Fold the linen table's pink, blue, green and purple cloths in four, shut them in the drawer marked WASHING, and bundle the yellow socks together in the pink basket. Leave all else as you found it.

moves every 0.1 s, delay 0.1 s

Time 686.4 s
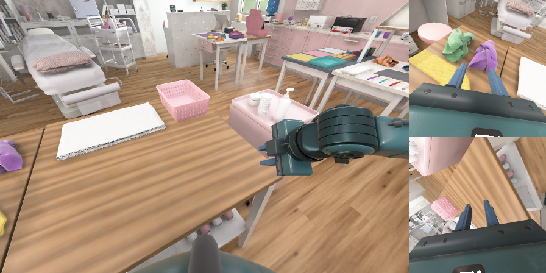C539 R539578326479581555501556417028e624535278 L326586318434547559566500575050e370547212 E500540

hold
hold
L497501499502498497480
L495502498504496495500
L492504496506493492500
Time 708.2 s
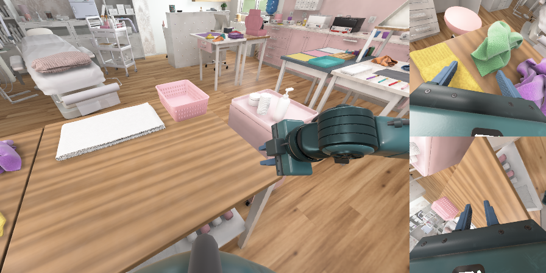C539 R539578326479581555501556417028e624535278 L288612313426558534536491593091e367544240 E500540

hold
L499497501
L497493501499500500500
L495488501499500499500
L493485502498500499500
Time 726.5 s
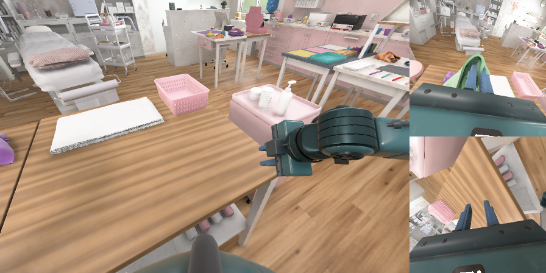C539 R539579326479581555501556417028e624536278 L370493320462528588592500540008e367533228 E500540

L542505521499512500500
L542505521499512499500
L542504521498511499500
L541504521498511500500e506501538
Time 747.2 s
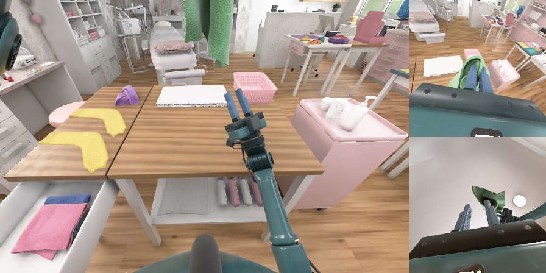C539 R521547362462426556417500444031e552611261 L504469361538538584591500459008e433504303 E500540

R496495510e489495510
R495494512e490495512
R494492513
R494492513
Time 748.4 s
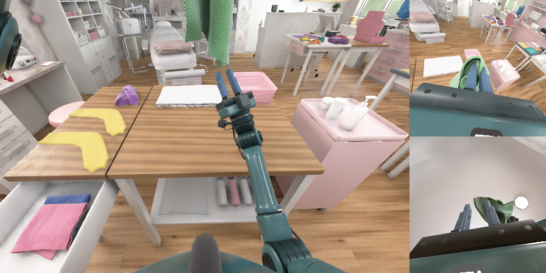C539 R513536376463426555417500444031e544603276 L504469361538538584591500459008e433504303 E500540

R494491506
R496494504
hold
hold
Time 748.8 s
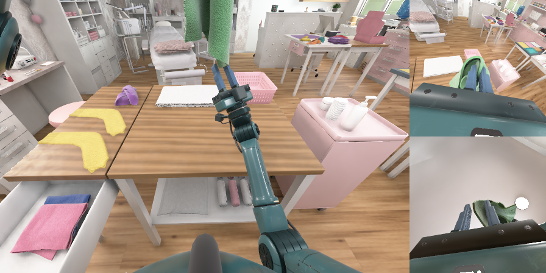C539 R511532378462426556417500444031e543601278 L504469361538538584591500459008e433504303 E500540

R500500500
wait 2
R500499501
R500497502
R499496503
R498496503
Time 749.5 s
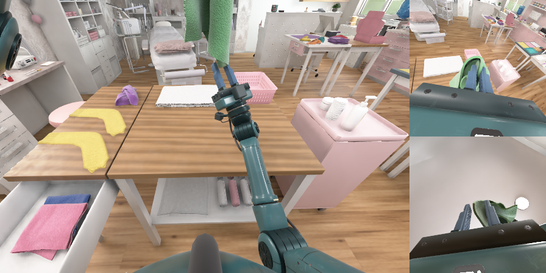C539 R511532379462426556417500444031e543601279 L504469361538538584591500459008e433504303 E500540

R498495503
R499495504
R499496503
R499498502
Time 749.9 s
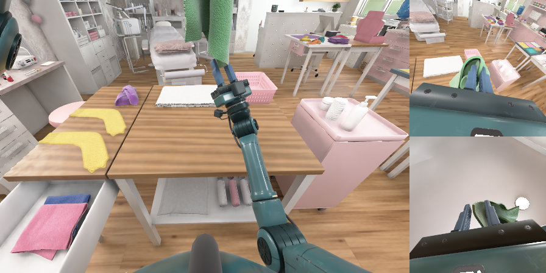C539 R510530380462426556417500444031e542599281 L504469361538538584591500459008e433504303 E500540

hold
hold
hold
R500499500500500500469
hold
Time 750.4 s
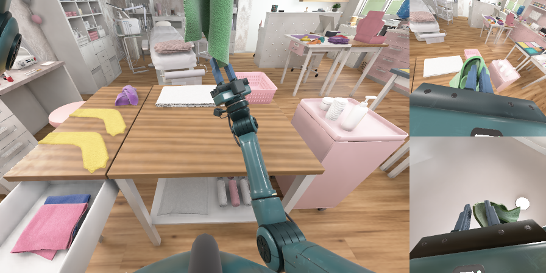C539 R510529380462426556417500444031e542599281 L504469361538538584591500459008e433504303 E500540

R500500500
hold
hold
hold
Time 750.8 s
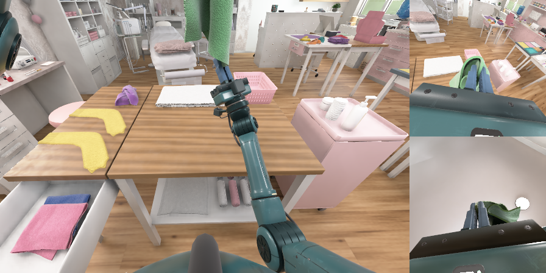C539 R510529380462426556417500444003e542599281 L504469361538538584591500459008e433504303 E500540

hold
hold
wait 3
R502505497500499497500e512504498 L498506499500500500500
R505511493500499495500e520507495 L497513497500501500500
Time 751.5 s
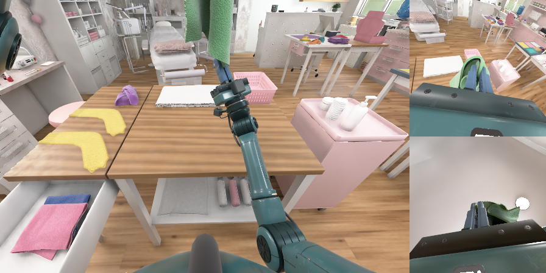C539 R510530380461426555418501443003e544599281 L504470360538538584591500459008e432504303 E500540

R508518489500499492500 L495521496499501500500
R508522487500498490500 L493524495499502500500
R509523485500497489500 L493527495
R509523485500497489500 L493527494499502500500
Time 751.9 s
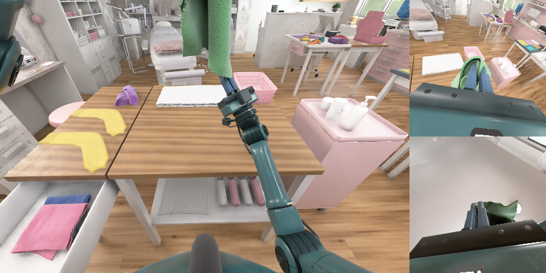C539 R514539375450432555420512441003e556604276 L501480358541538583590499456008e426512305 E500540

R509523485500498489500 L493528494499502501500
R509522486501498489500 L493527494499502501500
R509521486501498488500e533502489 L494527494499502501500
R510521486500497488500e535500489 L494527493499502500500
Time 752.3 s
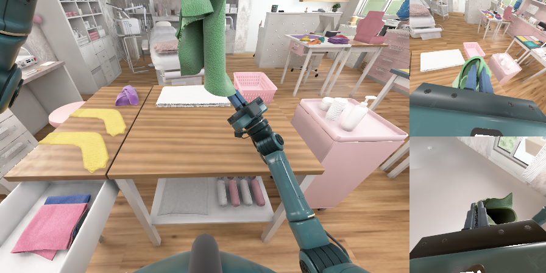C539 R518548369438442553424525440003e569607271 L499492356543540581588500453008e419521306 E500540

R510521485500497488500e533499489 L494527492499502500500
R509521486500498488500e529498488 L494527492499502501500
R508520486502500488500e523499487 L494527492499503501500
R509520486505501489500e517501486 L494527492
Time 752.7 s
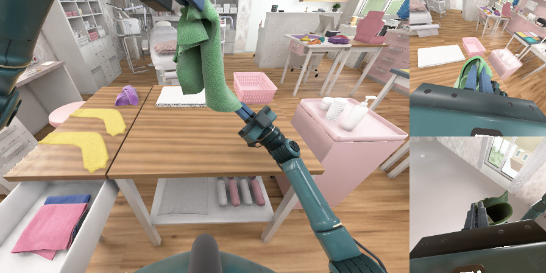C539 R521557363428453551431538438003e582606266 L496503352546541579587500450008e413529305 E500540

R509519486506502489500e512502485 L494527492499502501500
R509519486507503489500e510502483 L495527491499503501500
R509518485508504489500 L495526490499503501500
R509518485508504488500 L494526490499503501500
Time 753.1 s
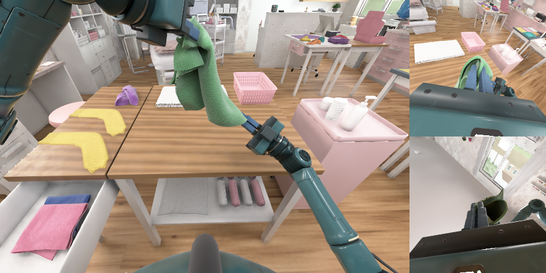C539 R525565356423460550436555446003e586607259 L494515348548542577585500447008e407537302 E500540

R508517486507504488500 L495526489499503501500
R509517487508504488500 L495526489498503501500
R508516487508504489500 L495525490498503501500
R508517487508504489500 L495525490499503501500
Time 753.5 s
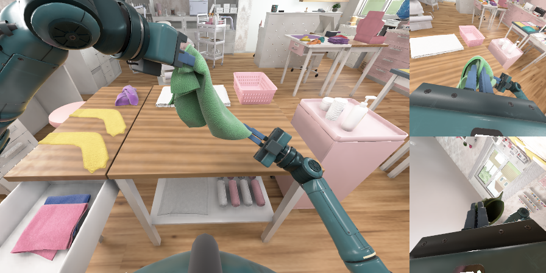C539 R529573351420468551444571457003e590608251 L492526344550544574583500444008e401543299 E500540

R508517487508504488500 L495526489499503501500
R508516487507504488500 L495526489498503501500
R508516488507504488500 L496526490499503501500
R507516488508504489500e507499484 L496527491499503501500
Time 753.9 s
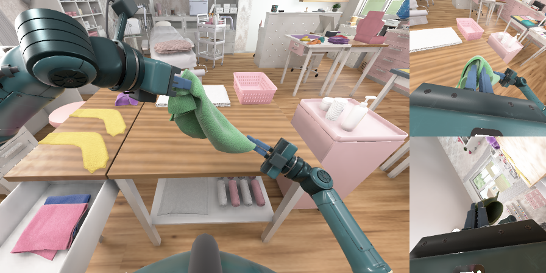C539 R533580345419476553455584469003e592608244 L490537339553546571580500441008e395550294 E500540

R507516489508504489500e506499484 L496528492499503501500
R507515489507503489500 L496527492498504501500
R506515489507503489500 L496527492498504501500
R506515490508503489500 L496527493499504501500
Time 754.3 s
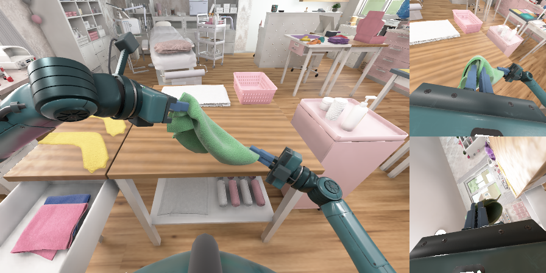C539 R536586341418483555468593481003e595607237 L488549336555549568577500437008e390555288 E500540

R505515490508503490500 L497528493499504501500
R506515491508503490500 L497528493499503501500
R506515491507503490500 L497528493499503501500
R505514491507503489500 L497528493499504501500
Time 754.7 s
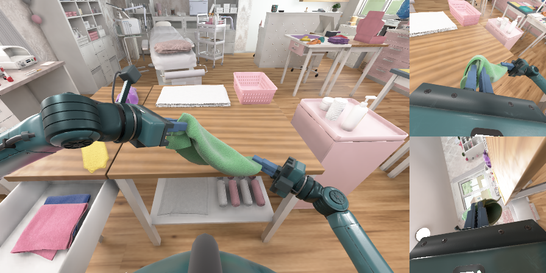C539 R538593337419489558482598494003e594607231 L486561333558550564574500433008e386560281 E500540

R505514491508503489500 L497528494498504501500
R504513492507503490500e493502487 L497527495498503501500
R503510494505502493500e487505490 L497521496499502501500
R502507496504502495500e486505493 L498514497500502501500
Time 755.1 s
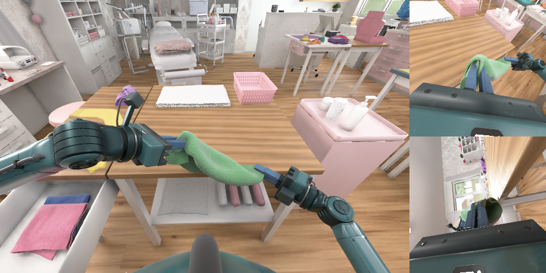C539 R540598333420494560496600504003e591608226 L485572331560553561571500430008e383563275 E500540

R502504498502501497500e491503496 L499508498
Re497501499
R500500501
hold
